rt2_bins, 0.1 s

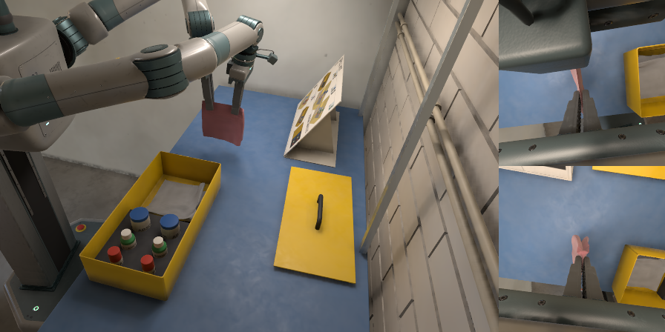R 635 148 201, -10 2 -100, -19 -98 0, 4. L 549 164 202, 11 -2 -99, -19 -98 0, 5. Base. Camera 684 -831 765, 1 78 -63, 100 4 6

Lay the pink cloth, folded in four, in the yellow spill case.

0 116 114 128 128 127 127 255 115 114 127 127 127 127 241 128 128 128
